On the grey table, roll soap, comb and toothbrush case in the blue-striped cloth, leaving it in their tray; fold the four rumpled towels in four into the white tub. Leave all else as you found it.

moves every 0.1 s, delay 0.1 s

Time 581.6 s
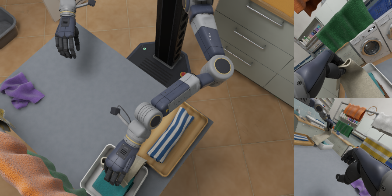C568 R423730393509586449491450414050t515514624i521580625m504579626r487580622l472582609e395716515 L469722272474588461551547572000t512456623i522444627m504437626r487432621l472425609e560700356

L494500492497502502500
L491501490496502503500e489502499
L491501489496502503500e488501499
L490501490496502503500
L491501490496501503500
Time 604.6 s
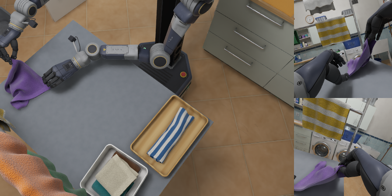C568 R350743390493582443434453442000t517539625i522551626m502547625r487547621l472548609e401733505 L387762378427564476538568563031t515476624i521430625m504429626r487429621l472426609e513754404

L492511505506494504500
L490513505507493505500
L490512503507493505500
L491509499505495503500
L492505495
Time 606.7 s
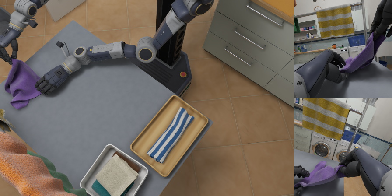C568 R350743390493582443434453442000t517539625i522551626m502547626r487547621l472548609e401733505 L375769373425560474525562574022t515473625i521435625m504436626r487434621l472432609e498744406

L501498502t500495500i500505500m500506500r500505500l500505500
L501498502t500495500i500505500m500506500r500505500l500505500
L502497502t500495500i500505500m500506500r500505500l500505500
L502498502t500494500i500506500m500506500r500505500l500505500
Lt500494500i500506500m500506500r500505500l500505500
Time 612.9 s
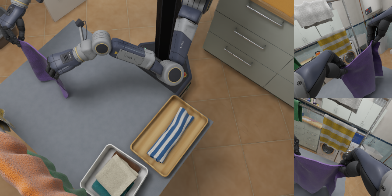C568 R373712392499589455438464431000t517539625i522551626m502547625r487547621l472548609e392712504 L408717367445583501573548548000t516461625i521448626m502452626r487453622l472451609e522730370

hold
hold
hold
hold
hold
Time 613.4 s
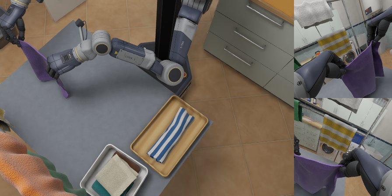C568 R373712392499589455438464431000t517539625i522551626m502547625r487547621l472548609e392712504 L408717367445583501573548548000t516461625i521448626m502452626r487453622l472451609e522730370

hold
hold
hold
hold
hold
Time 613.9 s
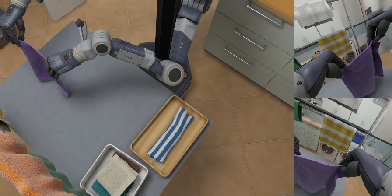C568 R373712392499589455438464431000t517539625i522551626m502547625r487547621l472548609e392712504 L408717367445583501573548548000t516461625i521448626m502452626r487453622l472451609e522730370

R509496502501498501500 L509495501498500498500
R517494503502496502500 L516490502497500497500
R525491503502494503500 L523487503497499496500
R529490503502492504500 L528485503496499495500e509488490
R530489504503491504500 L530484503496499494500
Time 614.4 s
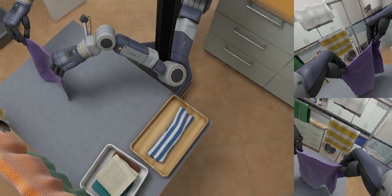C568 R380710393499590457444464426000t517539625i522552626m502547625r487547621l472548609e391710505 L415713367449586497575546547000t516461625i521448626m502452626r487453622l472451609e523728368

R530490504503492504500 L529485503496499493500
R531490504503492504500e497488499 L529485504496499493500
R531490504503492504500e497486497 L529485505496499494500
R531491506503492503500e498489497 L530486505497499495500
R532492507503492503500e498491498 L530488506498499495500
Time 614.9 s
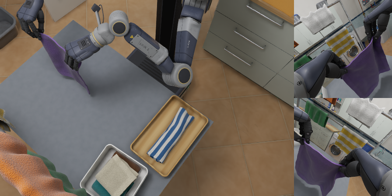C568 R396705396497592462459464416000t517539625i522552626m502547625r487547621l472548609e390705505 L431705369459591489579541545000t516461625i521448626m502452626r487453622l472451609e528721363

R532494508503492502500e498492499 L531492508499499495500
R531496509503492501500e499492497 L531494509501499495500
R531498510503493501500e499494498 L531496510503499496500
R531500512502493501500e500496500 L531498511503500497500
R531500512502493500500 L531498512504499497500
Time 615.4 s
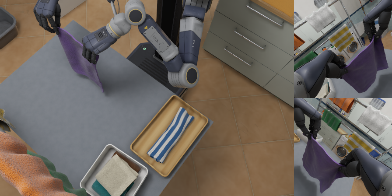C568 R413703401499594466472468410000t517540625i522552626m502547625r487547621l472548609e390700504 L448702374466594490581535547000t516461625i521448626m502452626r487453622l472451609e533717360

R530500512503493500500 L530498512504499497500
R529500511503494500500 L528499511504499497500e511497497
R526500510502494500500 L526499510503500497500e514493496
R520500508502495500500 L520499508502500498500e514491496
R513500506 L513499505502499499500e513492496
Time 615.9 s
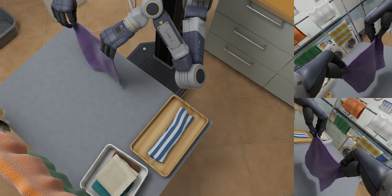C568 R428703407503595470483471406000t517540625i522552626m502547625r487547621l472548609e389698504 L463702380470595495582528550000t516461625i521448626m502452626r487453622l472451609e540716359

R507499503 L507500503
R502499501500499500500
hold
hold
hold
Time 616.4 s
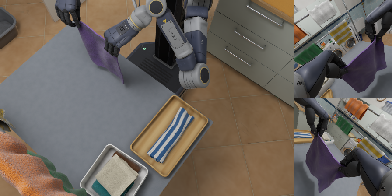C568 R430703408503596471485472405000t517540625i522552626m502546625r487547621l472548609e389697503 L465702381471596496582527551000t516461625i521448626m502452626r487453622l472451609e543714358

hold
L501499501
hold
hold
hold
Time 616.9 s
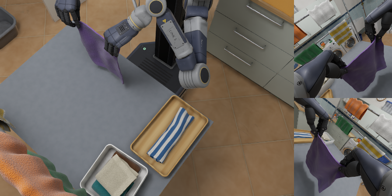C568 R430703408503596471485472405000t517540625i522552626m502546625r487547621l472548609e389697503 L465702381471596496582527551000t516461625i521448626m502452626r487453622l472451609e543714358

hold
hold
hold
hold
hold
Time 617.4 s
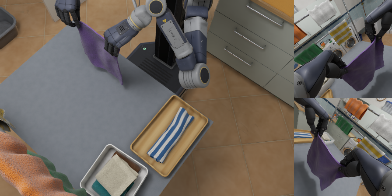C568 R430703408503596471485472405000t517540625i522552626m502546625r487547621l472548609e389697503 L465702381471596496582527551000t516461625i521448626m502452626r487453622l472451609e543714358

hold
hold
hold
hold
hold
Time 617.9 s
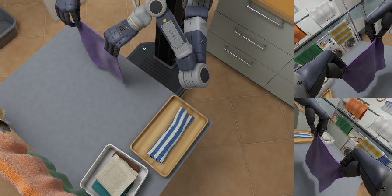C568 R430703408503596471485472405000t517540625i522552626m502546625r487547621l472548609e389697503 L465702381471596496582527551000t516461625i521448626m502452626r487453622l472451609e543714358

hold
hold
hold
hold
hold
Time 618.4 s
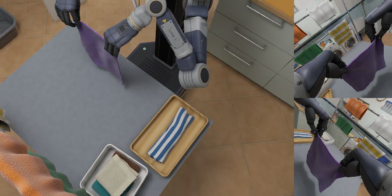C568 R430703408503596471485472405000t517540625i522552626m502546625r487547621l472548609e389697503 L465702381471596496582527551000t516461625i521448626m502452626r487453622l472451609e543714358

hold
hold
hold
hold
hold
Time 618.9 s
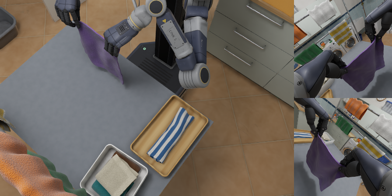C568 R430703408503596471485472405000t517540625i522552626m502546625r487547621l472548609e389697503 L465702381471596496582527551000t516461625i521448626m502452626r487453622l472451609e543714358

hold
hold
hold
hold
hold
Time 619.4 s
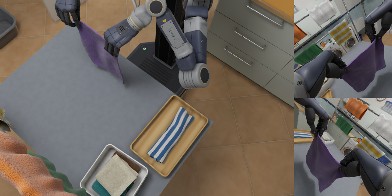C568 R430703408503596471485472405000t517540625i522552626m502546625r487547621l472548609e389697503 L465702381471596496582527551000t516461625i521448626m502452626r487453622l472451609e543714358

R501501501 L501501501
R501506501501500499500 L501506500501500499500e509500499
R500513500 L501513499e516500500
R497519497502500499500 L499519496502500499500e515509503
R495522494503500498500 L497522493503500498500e511516505
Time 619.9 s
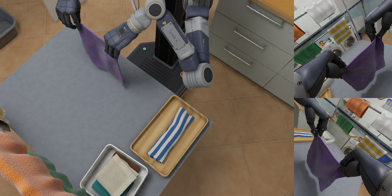C568 R430707408504596473485473405000t517540625i522552626m502546625r487547621l472548609e389699504 L465706380472596497582525551000t516461625i521448626m502452626r487453622l472451609e546714358

R492521490503500497500 L493521489503500497500
R489519487503500497500 L490519485503500497500
R487517485503500498500 L488518484503500498500
R487517484503500498500 L488516484503500498500
R488516483503500498500e500505489 L488516484503500498500
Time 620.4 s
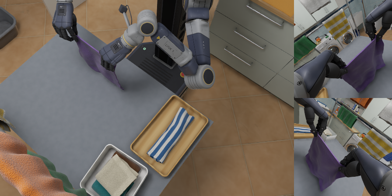C568 R424718401509597479484480403000t517540625i522552626m502546625r487547621l472548609e390706501 L460717373477597504583518553000t516461625i521448626m502452625r487453622l472451609e549722360

R488516484503500498500e500503490 L488516484503500498500e495511505
R488517485503500498500e500504490 L488517484503500498500e494512506
R488517485502500498500e501506489 L488517485503500498500
R488518485502501498500 L489518485502500498500
R489518485503501498500 L489519485502500498500
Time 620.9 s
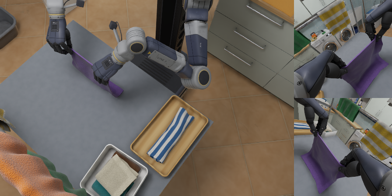C568 R417728392513598484483487402000t517540625i522552626m502546625r487547621l472548609e390709496 L453727364482598510584510553000t516461625i521448626m502452625r487453622l472451609e547727363

R489518486503500498500 L489518485503500498500
R489519486502500498500 L489518486503500498500
R489518486502500498500 L489519486502500498500
R489517485502500498500 L489518485502500498500
R488518485503500498500e502502485 L489517485503499498500
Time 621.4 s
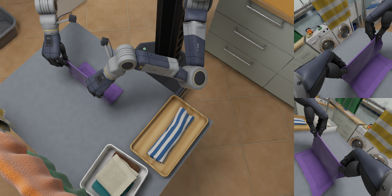C568 R411739384518598490483493402000t517540625i522552626m502546625r487547621l472548609e391713489 L447738356486598515584504553000t516461625i521448626m502452625r487453622l472451609e544729364

R488518484503500498500e502500484 L488517485503499498500
R488516484502500498500 L488517484502500499500
R488516484502500498500 L488516484502500499500
R488515484503501498500 L488515483503500498500
R488514484503501498500 L488514484503500498500
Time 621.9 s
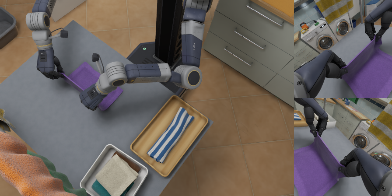C568 R404749375522597495483499402000t517540625i522552626m502546625r487547621l472548609e393714481 L440747347490597520584498554000t516461625i521448626m502452625r487453622l472451609e539729365

R489512487 L490512487502500498500
R492509491501500499500 L493509490
R497504495 L496504495500499500500
R500500499 Le499497498
L501499501
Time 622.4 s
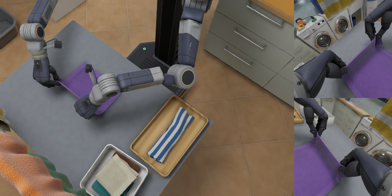C568 R400754369524597498482503402000t517540625i522552626m502546625r487547621l472548609e395715473 L435752341492597523584494554000t516460625i521448626m502452625r487453622l472451609e533727364

hold
R501499502499500501500 L502499502
R506497507496500503500e498502511 L506497506496500503500
R512494512492500506500e496504522 L512494511492500506500
R516491517489500509500 L516493515489500509500
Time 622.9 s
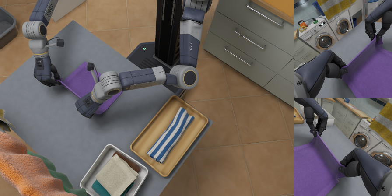C568 R401753370521598494482498402000t517540625i522552626m502546625r487547621l472548609e394715476 L437752342489598519584499554000t516461625i521448626m502452625r487453622l472451609e535728364

R519492519488500509500 L517494517488500510500
R519496520488500509500 L518497519488500509500
R518501520488500509500 L518501519488500509500
R517504520489500509500 L517504520488501509500
R517506520489500509500e516526530 L517506520489501509500
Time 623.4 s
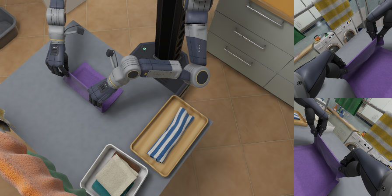C568 R410751380504596472484473405000t517540625i522552626m502546625r487547621l472548609e395724493 L445750351472596497582526551000t516460625i521447626m502452625r487453622l472451609e550741373

R517508520489500509500e521528530 L517508520489500509500e524528537
R517509520489499509500 L517510519489500508500
R516512519490499508500 L516513518490500508500
R515513517490500508500 L515514517490500508500
R513513515491500507500 L513512515491500506500e514518554
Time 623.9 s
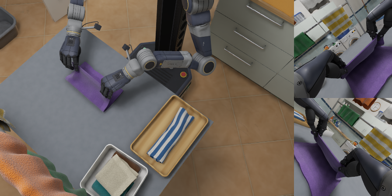C568 R418756389489587453491452413000t517540625i522552626m502547625r487547621l472548609e408740510 L453756361457587478576549543000t516460625i521447626m502452626r487453622l472451609e563758396

R511511512493500505500 L510510512493500505500e515507535
R506506506496500503500 L506506507496500503500e512501516
L503503502e505500504
R501500500 Le501500499
hold
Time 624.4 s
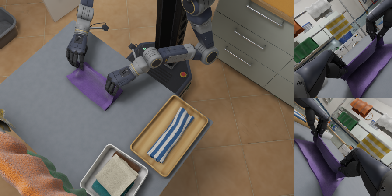C568 R421759393483582445494443418000t517540625i522552626m502547625r487547621l472548609e422749519 L456759365451582470572557539000t516460625i521447626m502452626r487453622l472451609e568762413

hold
hold
R501500501
R501500501
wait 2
R503503504499499502500 L504503504498501501500
